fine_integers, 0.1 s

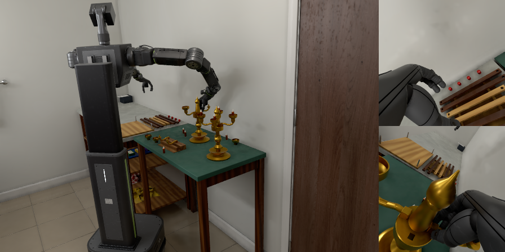R 324 -495 208, -9 15 -98, 79 62 2, 6, tips 12 29 105, 21 48 106, 4 49 105, -9 36 47, -18 35 43. L 636 -13 289, 2 -5 -100, -82 57 -5, 55, tips 12 -6 104, 20 -73 105, 5 -73 105, -8 -33 55, -18 -33 50. Base. Camera -1590 -852 695, 93 22 -29, 21 -98 -6
32412,-49549,20821,-13024,-26904,-1476,641,1182,2947,10494,2066,4806,10600,446,4889,10532,-867,3618,4721,-1829,3516,4282,63636,-1337,28888,14471,-27821,849,5471,1233,-564,10441,2009,-7297,10532,517,-7293,10530,-818,-3321,5506,-1830,-3327,4952,0,0,0

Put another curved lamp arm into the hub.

32438,-49576,20824,-13028,-26910,-1461,0,1486,4295,9994,1841,3970,10301,450,4236,10180,-896,3559,4698,-1795,3516,4273,63639,-1341,28884,14471,-27814,843,5542,1241,-501,10441,2004,-7231,10539,513,-7310,10532,-818,-3322,5518,-1805,-3324,4928,-5,4,1
